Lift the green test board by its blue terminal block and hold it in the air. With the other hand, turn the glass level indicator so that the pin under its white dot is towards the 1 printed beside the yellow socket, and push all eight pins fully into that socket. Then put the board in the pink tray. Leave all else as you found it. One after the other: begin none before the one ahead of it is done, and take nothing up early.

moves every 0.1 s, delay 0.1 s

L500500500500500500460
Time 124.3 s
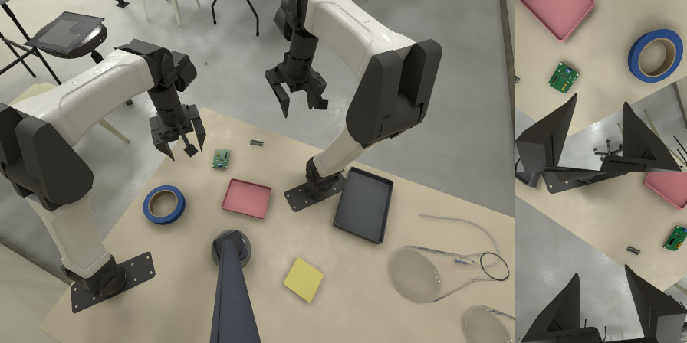C563 R530618357500600499409499459075 L455630331500600499409500459075

L505503501505503501460
L512508503513509502460
L518510504519513503500
L522509505523516503500
L523508506524517504462
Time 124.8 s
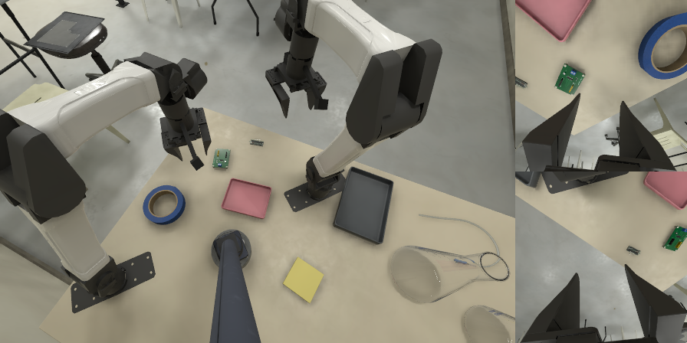C563 R530618357500600499409499459075 L460634332498599516404503471055

L522508505525517504500
L521510505525517504500
L518513504524517504500
L515515505522514503500
L510517504517511502500
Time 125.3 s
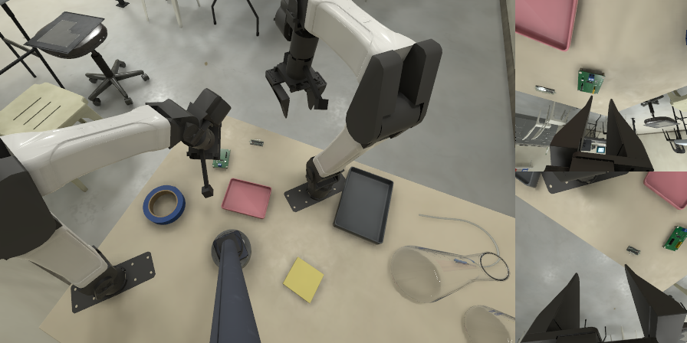C563 R530618357500600499409499459075 L470640335502584554400502500028

L506513502511507501500
L503506501506504501500
hold
hold
L501498499501500499500
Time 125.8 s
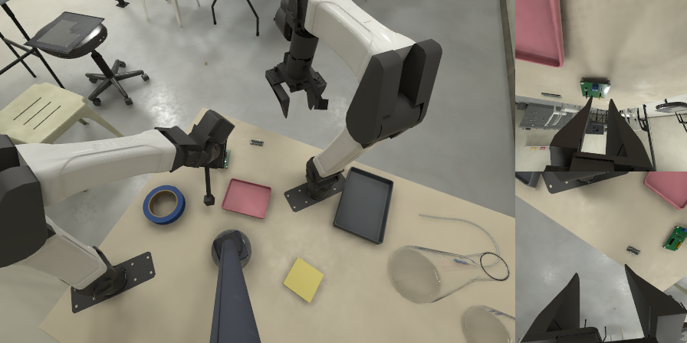C563 R530618357500600499409499459075 L472645336505576564400499508028

L505502498502498495500
L508507498503496492500
L508512497
L505512497
L503508498
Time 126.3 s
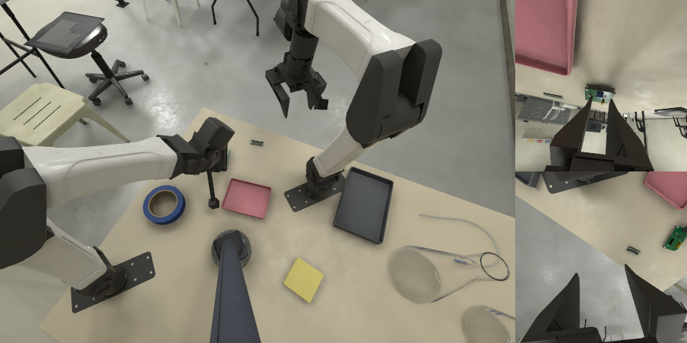C563 R530618357500600499409499459075 L475648335508574567400507505028

hold
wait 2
L500503499499499501500
L500503499499499501472
hold
hold
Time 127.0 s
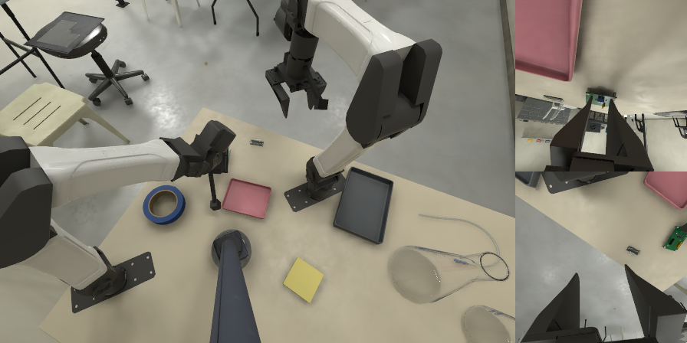C563 R530618357500600499409499459075 L475650334508575566400506504017

hold
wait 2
L501487500500500500500
L500472500499501498500
L497459498497500493500
R499501500500498500485 L493453497494498487500
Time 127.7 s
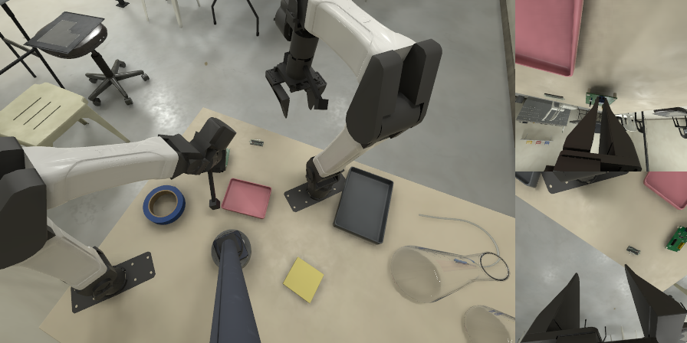C563 R530618357500600499409499459075 L475644334509576565400507505009

R496507501500490499500 L485455498490496481500
R492513501500481499500 L480460498488496478500
R488517500500474498500 L476464497487496477500
R486517500500471498500 L477466497488497478500
R485516501501470499500 L480468499490498482500
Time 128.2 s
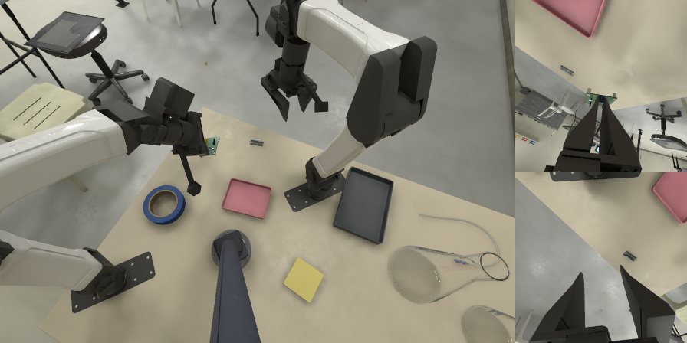C563 R527621357501600499420500440060 L467627333528580553407536496009

R485516501501470499500 L483470501492498486500
R486515500501470499500 L490479501496499492500
R486515500500470498500
R486514500500470498500
R486514500501469498500
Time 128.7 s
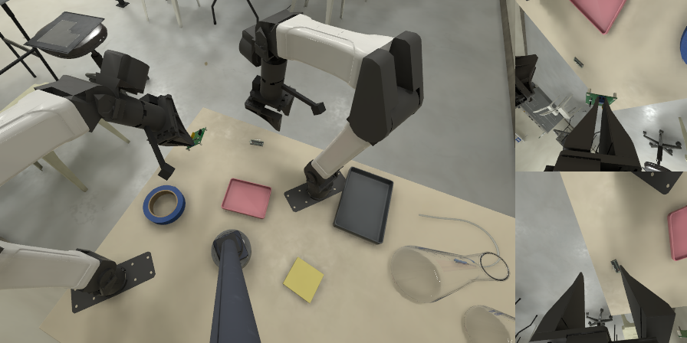C563 R520628357503600501460502408060 L460617333543579544415552489009

R487513500501470499500
R488513500500471498500
R488512500500471498500
R488512500501470498500
R488511500501470498500
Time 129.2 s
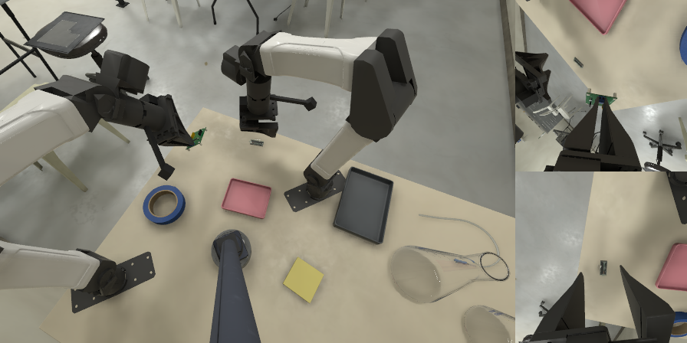C563 R513634357504600503510503400060 L460617333543579544415552489009

R489511499500470498500
R489509499501471499500
R489508500501471499500
R488508500501471499500
R489508500501471499500
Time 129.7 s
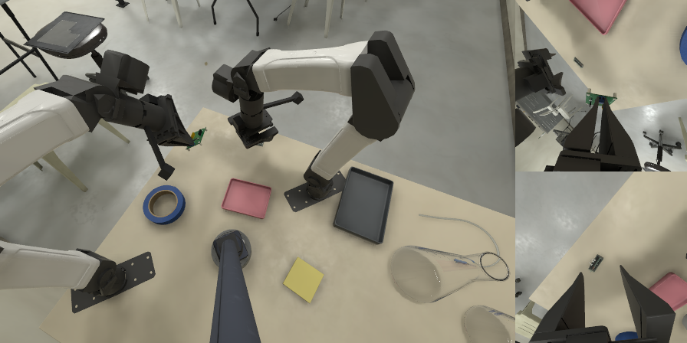C563 R508639356504600506557503418060 L460617333543579544415552489009

R490509499501470499500
R491510500501471499500
R491511501501471499500
R493512501501472499500
R495513500501477498500
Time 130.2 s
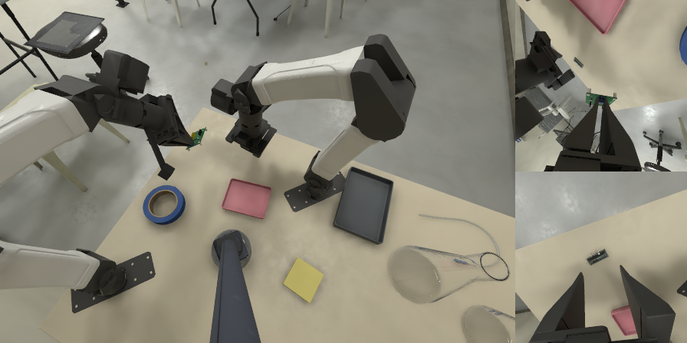C563 R502645356502600508591501459060 L460617333543579544415552489009

R497514500500483498500
R498510500500490499500
hold
hold
hold
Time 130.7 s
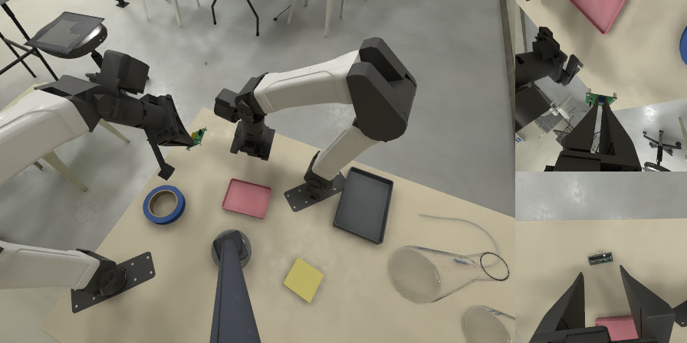C563 R501649356502600508598500479060 L460617333543579544415552489009

R499512501499499498500
R499521501497498496500
R500522501
R500515501
R500508500
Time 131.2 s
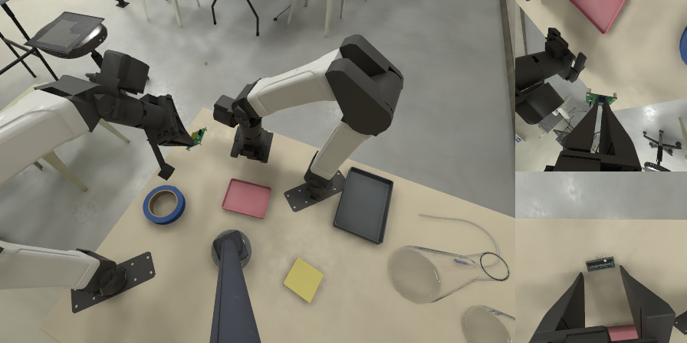C563 R501656356506600506598496480060 L460617333543579544415552489009

R500505500
hold
hold
R500502500499500500495
hold
R500503500500500500495
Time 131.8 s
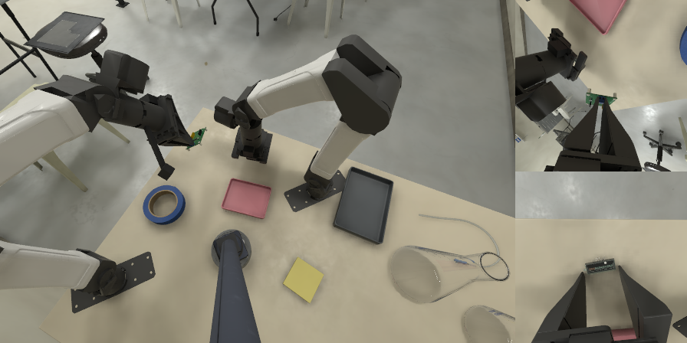C563 R501656356506600506598496480055 L460617333543579544415552489009

hold
R500503500500500500495
hold
R500503500500500500495
hold
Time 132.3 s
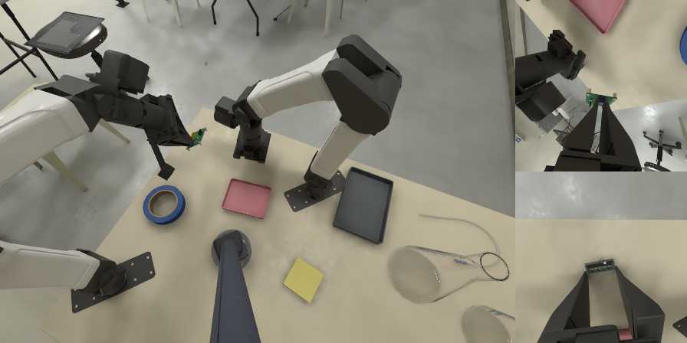C563 R501656356506600506598496480044 L460617333543579544415552489009

hold
hold
R500503500500500500495
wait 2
R497489501499501501500
R495476501498504503500
R490468500495510506500
R488468500491517508500
R484468500488521510500
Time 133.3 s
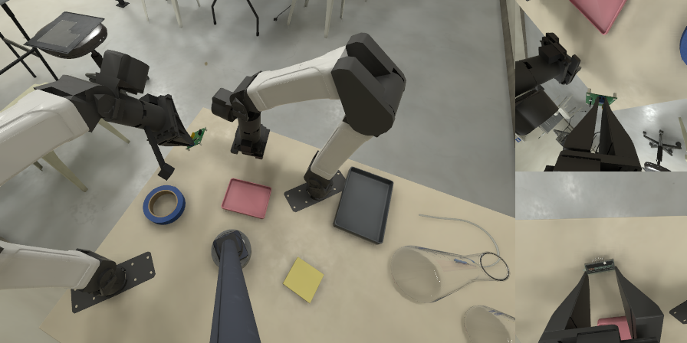C563 R499649356503600502597498474044 L460617333543579544415552489009

R482468500487523511500
R480469500486524511500
R480471501486524511500
R479472501486524511500
R478472500486524512500
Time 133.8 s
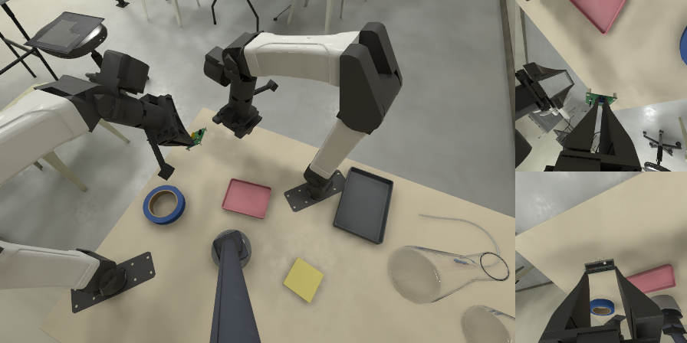C563 R491634356482597483580505440044 L460617333543579544415552489009

R476473500486524512500
R475475500487523512500
R474475500487523513500
R473474500487524513500
R472477500487524513500
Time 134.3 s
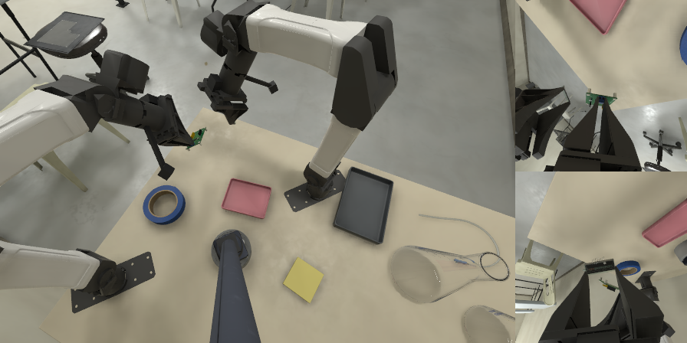C563 R478620356452584475545499411044 L460617333543579544415552489009

R472481499487524513500
R472484496487523513500
R472487494487522512500
R472492494487522511500
R473499494488520510500
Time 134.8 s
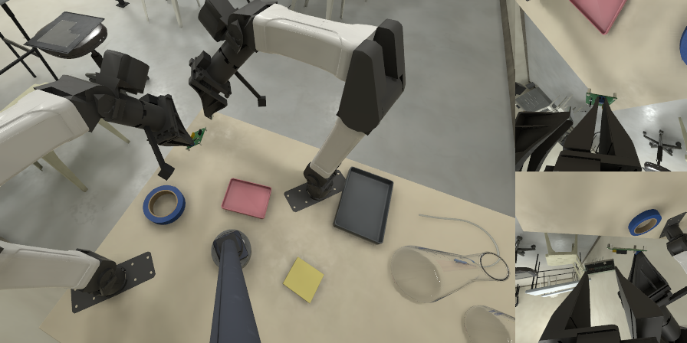C563 R464613355427566482508483402044 L460617333543579544415552489009

R478506493492514507500
R481510493495509504500
R488507495
R495503499
hold
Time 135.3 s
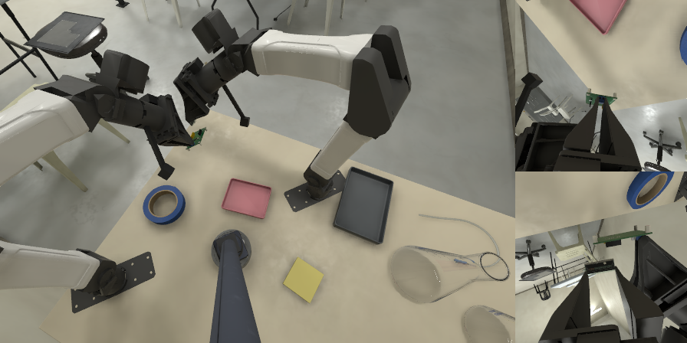C563 R455615352419558489493472404044 L460617333543579544415552489009

hold
R496506494499500499500
R493508489
R492508487499500500500
R493505488500500501500
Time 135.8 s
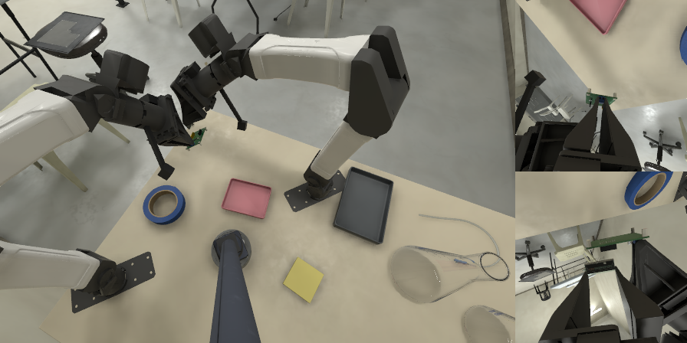C563 R453617349419558489493471404044 L460617333543579544415552489009

R495504491
R496503493
hold
hold
R499499497
hold
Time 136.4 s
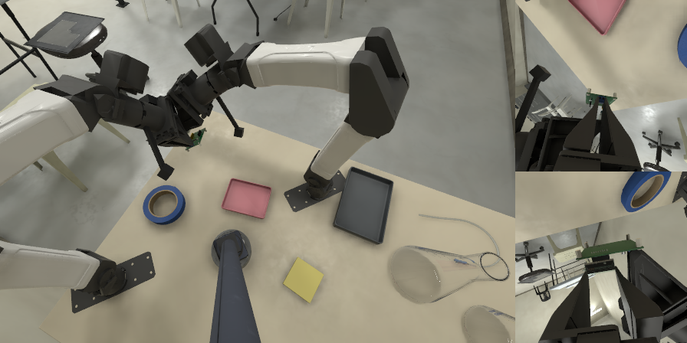C563 R452619346419558489493471405044 L460617333542579544415552488009

hold
R499501497500499500500
R499502495
R499503495500499499500
R499503494
hold
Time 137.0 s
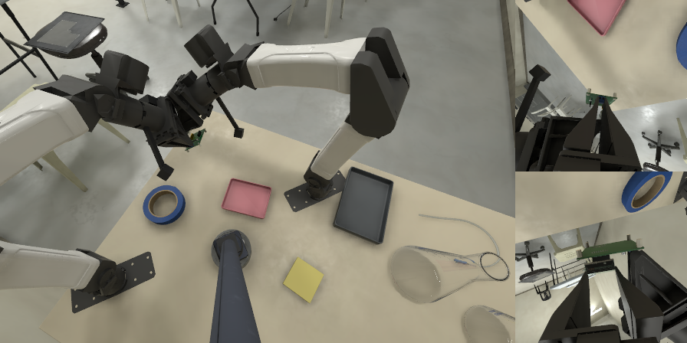C563 R452619346420558490492472404044 L460617332542580543415551488009

hold
R500500497498499503500
R500498498497500506500
R501498499497500506500
R501497499499500504500
R501497500500500503500
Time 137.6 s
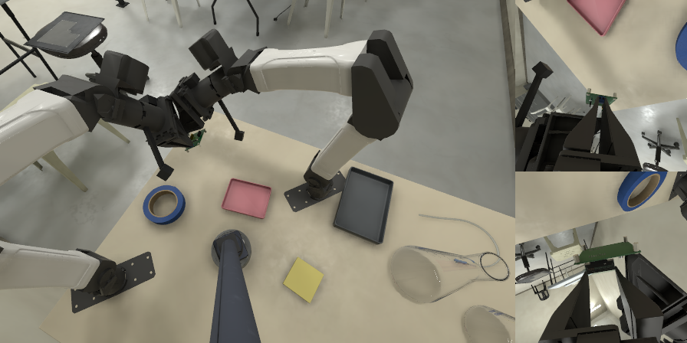C563 R452619346416554488494469405044 L460617332542580543415551488009

hold
L501494503
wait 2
R500500500
R499501500499501501500
R499501501
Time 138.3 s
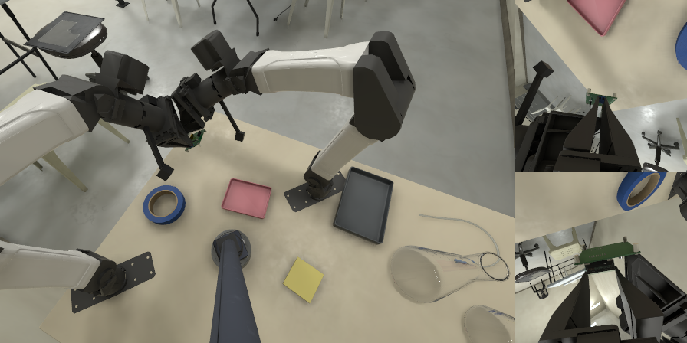C563 R452620345416553487494469405044 L460617332542580543415551488009

R499500501
hold
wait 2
R501501500499501500500
R501502499
R501503498499500499500
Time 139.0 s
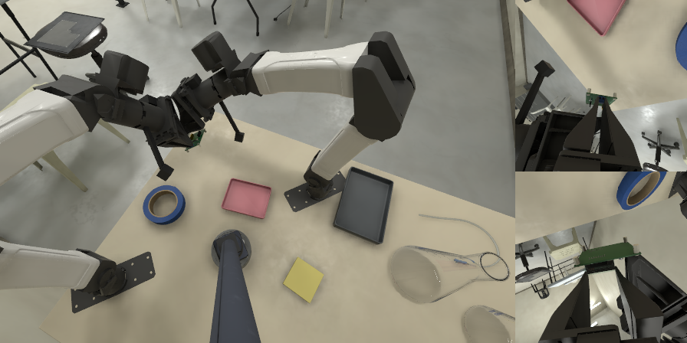C563 R452620345416552488494467406044 L460617332542580543415551488009

R502503500
R502503500
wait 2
R512517493495500492500 L500486512507498499500
R520530487490501486500 L498479521512496499500
R525536484484503483500 L497475525515496499500
R528540483480505481500 L497472527517496499500
R530542478489498481500 L496470529517496498500
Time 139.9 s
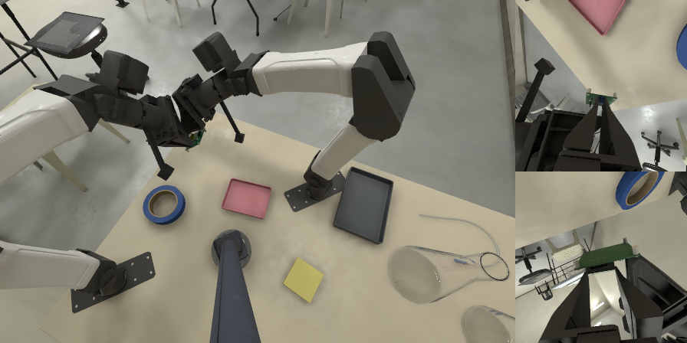C563 R453621346416553488490464407044 L459617333541579544415551487009

R531544475499492481500 L495469530518495498500
R532544478491497480500
R531543480478505478500 L495468531
R532542478484502479500
R532542476497494481500 L495466532
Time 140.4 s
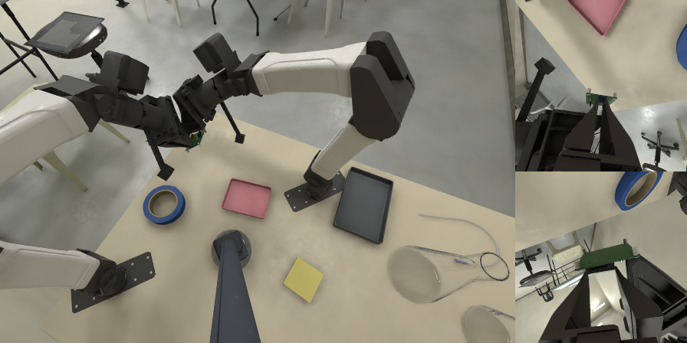C563 R453622345417554487491463408044 L459617333541580544415551487009

R533542479491498480500
R533543481478505478500 L495466532520495498500
R533543479484502478500
R533542476497494480500 L495466533
R533542478490498479500 L494465533
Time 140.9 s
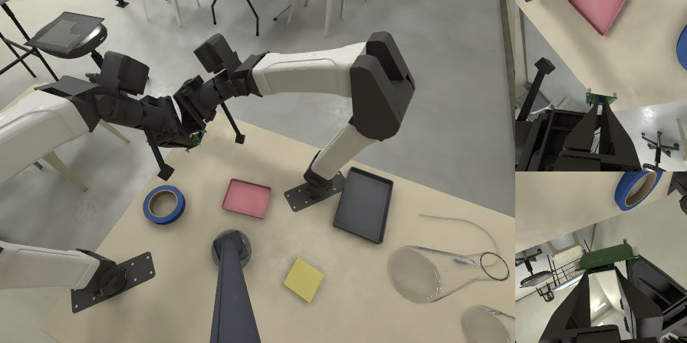C563 R453622344417554487494468406044 L459617333542580544415551487009

R532542480478506478500
R533542479485502479500
R533542475497493480500 L495465534
R534542477495495479500
R533542480486501479500
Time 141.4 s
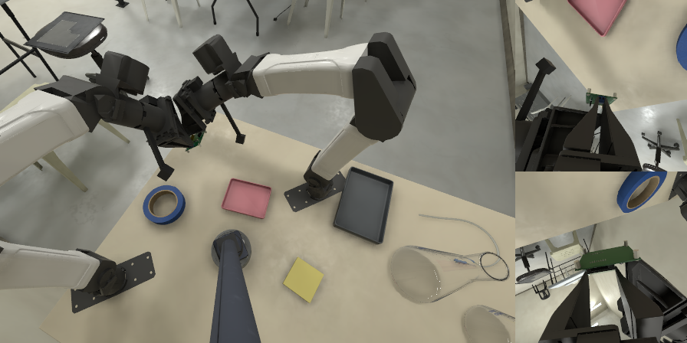C563 R453622344417554488495470405044 L459617333542580544415551487009

R532542480482503479500
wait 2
R525534483489500483500 L496472527516496499500
R518525488491500487500 L498480521512497499500
R513520490492500490500 L498484517510498499500
R509515492494500492500 L499487513508499499500
R507511494495500494500 L499490511506499499500
R505508497496500495500 L499492508505499500500
R503506496497500496500 L499493507504499500500
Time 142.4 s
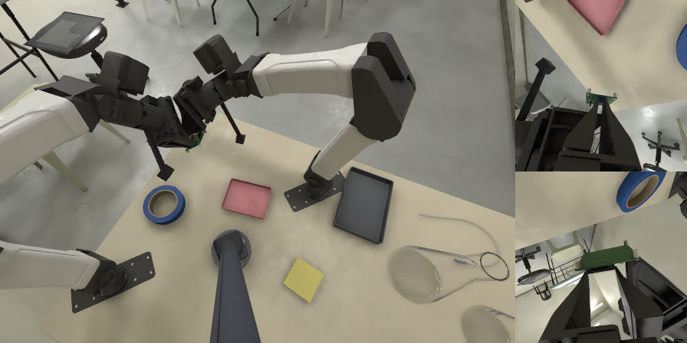C563 R453621345416553488493466406044 L460618332542580543415552488009

R502503498498500498500 L499494505503499499500
R502502499 L500495504502500499500
R501501498 L501496503
R501501500499500499500
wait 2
R501501499499500499510
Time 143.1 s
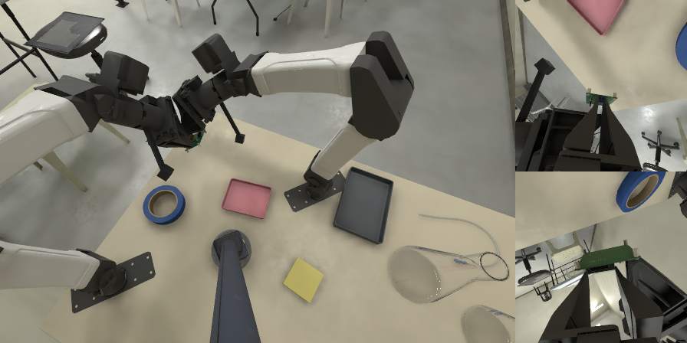C563 R452621345416553487492466406044 L460618332542580543415551488009

R501501499499500499508
hold
hold
R501499501
R508492503500500501500
R516486505502499502500
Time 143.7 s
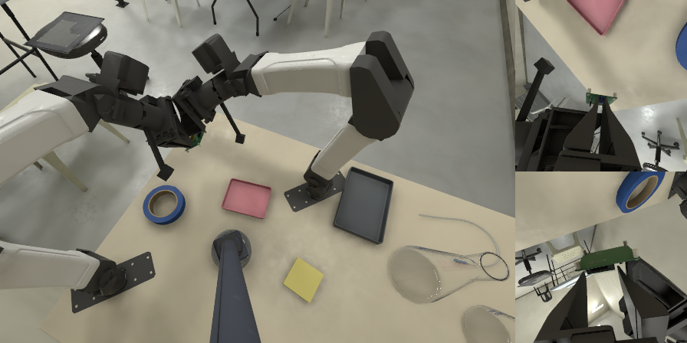C563 R453621345417554487492465407052 L460618332542580543415551488009

R519486505508495503500
R517492501515490504495
R515497500522486505500
R515499500527483505500
R514499501530481506500
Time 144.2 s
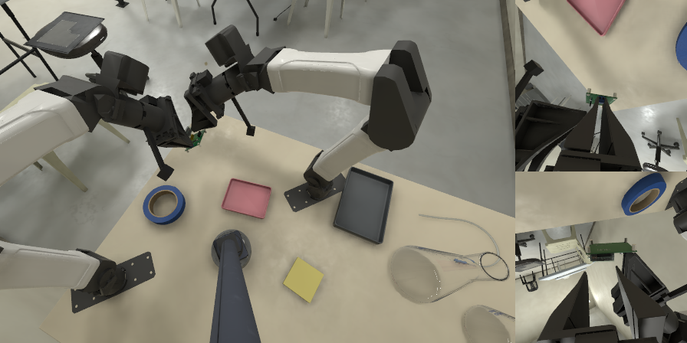C563 R460617347415551488508488401047 L460618332542580543415551488009

R513499501531480507500
R512500499530480507500
R510500499531480507500
R508501499531480507500
R507502499531480507500
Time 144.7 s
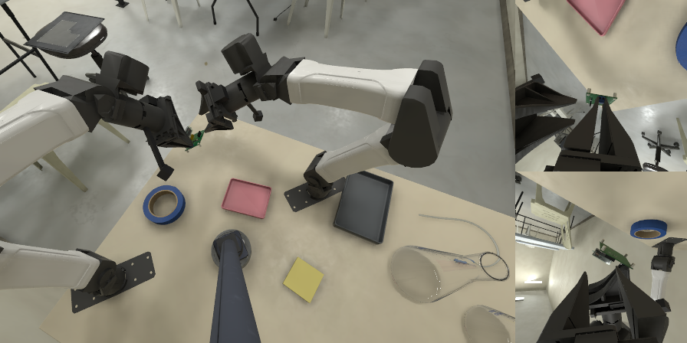C563 R465617347414549485535536414047 L460618332542580543415551488009

R504503498531481508500
R502504498530481508500
R498505498525484506500
R495506496520486504500
R497505498512492502500
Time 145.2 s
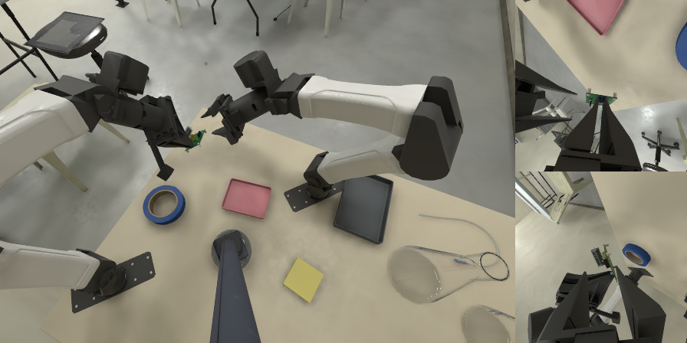C563 R467619346414547482550575457047 L460618332542580543415551488009

R499503499505496501500
hold
hold
R489506497500500500500
R479510497500501499500
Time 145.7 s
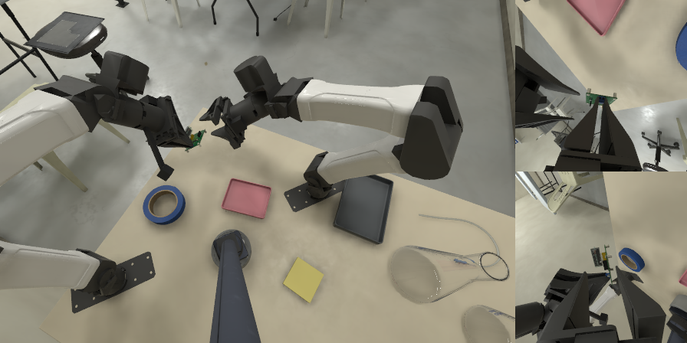C563 R466619346414547481551580469047 L460618332542580543415551488009

R472513496500501499500
R473512497
R477508497
R483505499501500501496
R489502499
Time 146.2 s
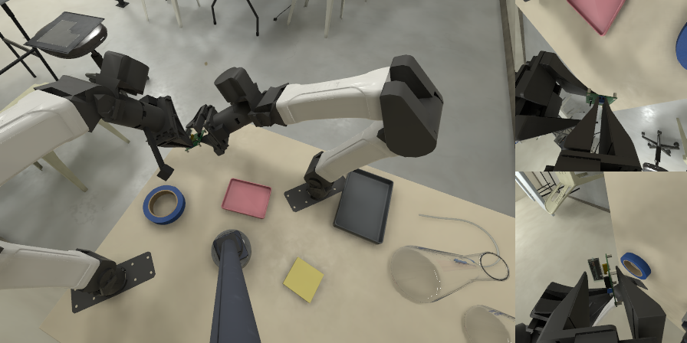C563 R455625344415548481552579468046 L460618332542580543415551488009

R494500500500500501496
hold
R497498501500500501496
hold
R498498499500500501496
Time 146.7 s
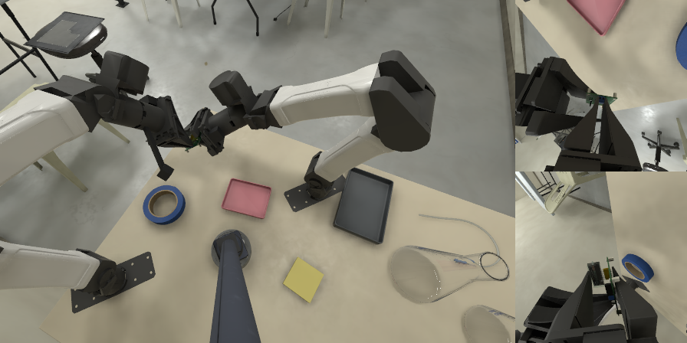C563 R453626344414548481551580468035 L460618332542580543415551488009

hold
R499499500500500500496
hold
hold
R499498501500501501496
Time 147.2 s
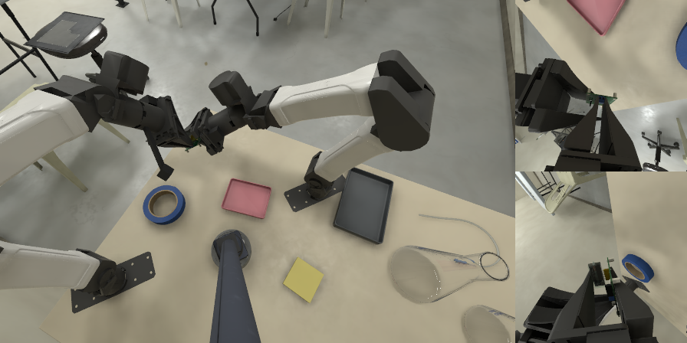C563 R453626344414548481552580468030 L460618332542580543415551488009

hold
R498497500500500501496
hold
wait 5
R498497501500501501514
hold
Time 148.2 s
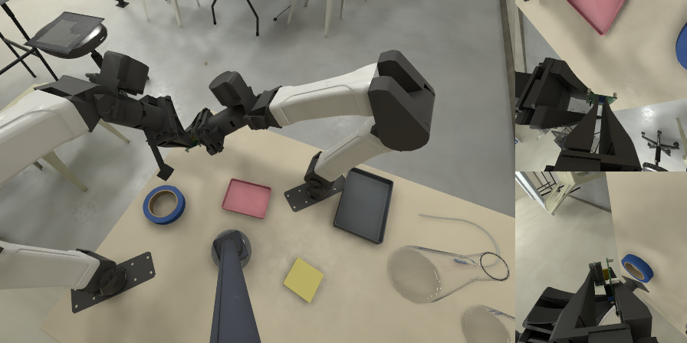C563 R453626344414548481552580468034 L460618332542580543415551488009

hold
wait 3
R512492500
R525485501500500500500
R536477503500499501500
R540475509499500500500 L502497502502501499500
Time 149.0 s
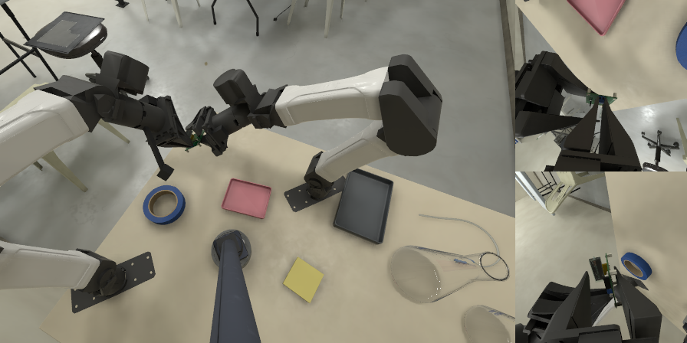C563 R457623344414548481551580468042 L460618332542580543415551488009

R541476517491505498500 L508501497505509499500
R540478525483509496500 L513505493508518500500
R538479533480511496500 L518511488509525501500
R535479537480510497500 L520513487510528501500
R530482537483509497500 L519513488510529500500
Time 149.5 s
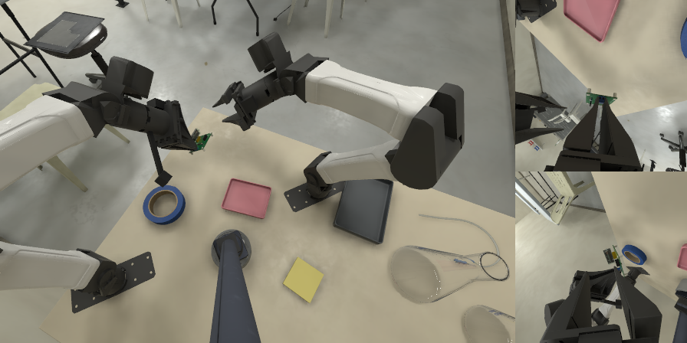C563 R478612356414549482550568447042 L465620329552576539415551514009

R524487534486507498500 L518511488510529500500
R515492521491504499500 L517510487511529501500
L517510486511529501500
L516509487510529500500
L515508488510529500500
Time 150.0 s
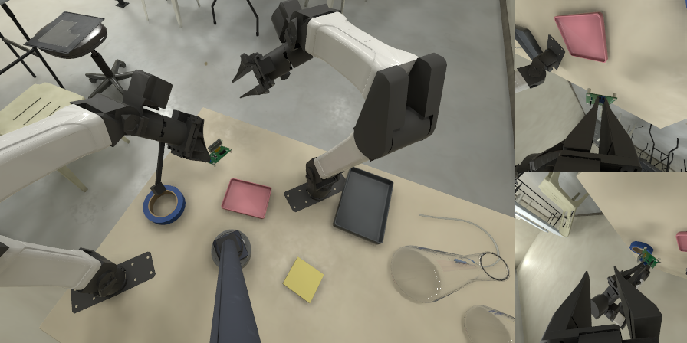C563 R486608367414548481547557432042 L472625324565572525430544557009

L515507488511529500500
L516507488512529500500
L516507489511529500500
L516508489511529501500
L515509489511529501500
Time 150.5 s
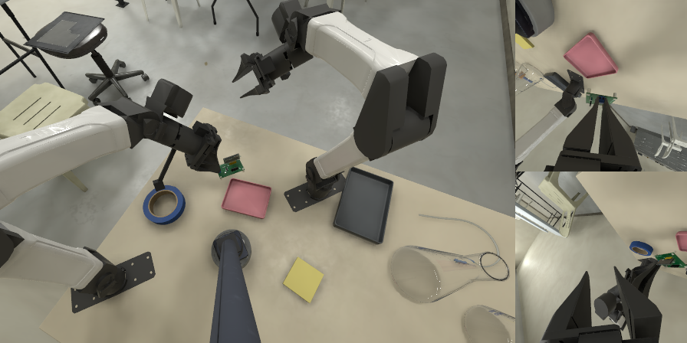C563 R487608367414548481547556432042 L480630317572570502470528591009

L514509489511529500500
L512509490510529500500
L511510490510529500500
L510511491511528501500
L509512492510526501500
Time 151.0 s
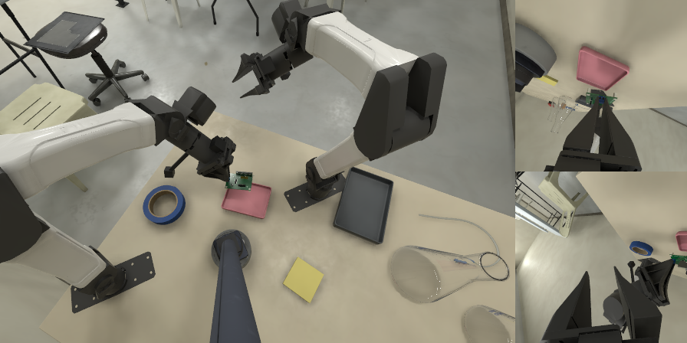C563 R486608367414548481547556432042 L485635312566572481518510598009

L507514494508521501500
L505516496506515501500
L503512498
L502506499501503500500
hold
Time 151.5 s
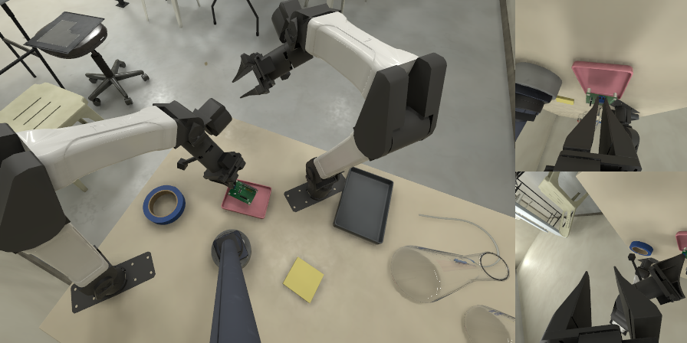C563 R487608367414548481547556432042 L488640310559576473542500591009

hold
L503509498499500498500
L505515499499500496500
L507520497
L507519498499501498500
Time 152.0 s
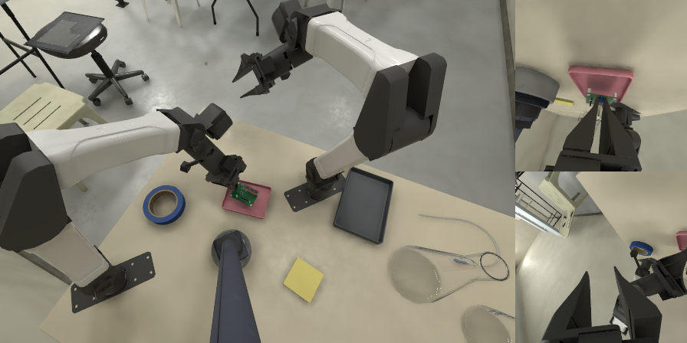C563 R487608367414548481547556432042 L489644310562574472542499591009

L504517499
L502513499
L501508498500500499500
hold
hold
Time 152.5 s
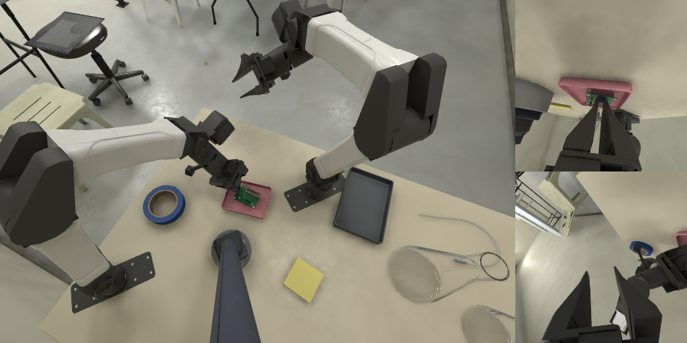C563 R487608367414548481547556432042 L490649311563573473542497591009

L500506497498500501519
hold
hold
hold
L499502498499501500500
L497489499500501499500
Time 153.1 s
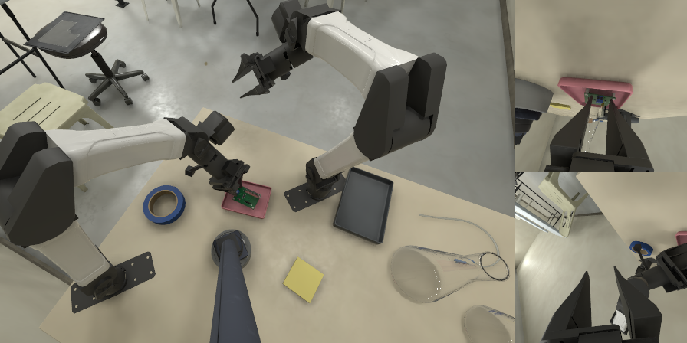C563 R487608367414548481547556432042 L490649311563573473542497591028

L494473499501501499500
L489460500
L485456500
L484461498
L486468497
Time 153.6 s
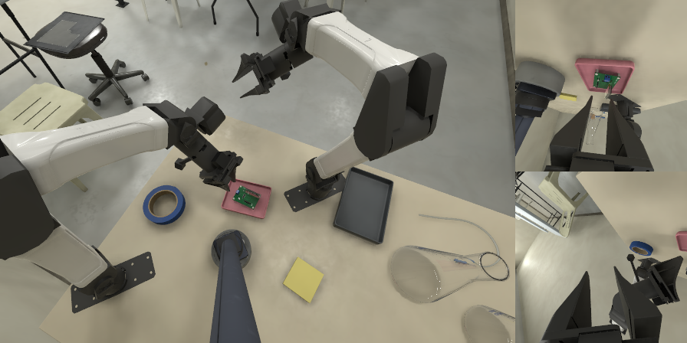C563 R486608367414548481547556432042 L485635310563573473542497590028

L492481498
L497491500
L499496500
hold
L500496501
